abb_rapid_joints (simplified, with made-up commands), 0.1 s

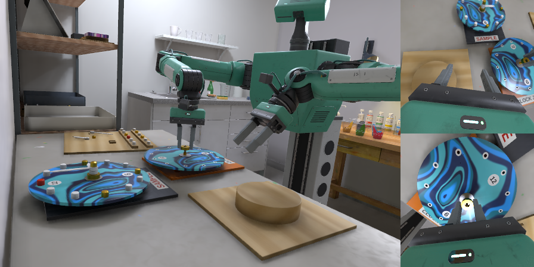R joints 94 16 -101 97 -87 80 -164, 542 15 73, 0 0 -100, 91 -42 0, 28. L joints 98 74 -104 139 51 -60 61, 508 270 139, 64 -17 -75, -26 -97 0, 70. Torso joints 559. Base. Camera 962 800 292, -51 -84 -19, -86 50 8
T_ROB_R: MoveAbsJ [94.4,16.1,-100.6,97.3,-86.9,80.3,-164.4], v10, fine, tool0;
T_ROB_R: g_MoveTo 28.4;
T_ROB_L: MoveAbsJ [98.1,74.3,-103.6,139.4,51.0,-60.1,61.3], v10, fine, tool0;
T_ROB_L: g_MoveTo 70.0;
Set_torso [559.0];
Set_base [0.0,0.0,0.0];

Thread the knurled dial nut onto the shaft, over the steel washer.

T_ROB_R: MoveAbsJ [93.6,16.0,-101.1,97.2,-87.8,79.6,-164.3], v60, fine, tool0;
T_ROB_R: g_MoveTo 18.8;
Set_base [0.2,-0.1,0.0];
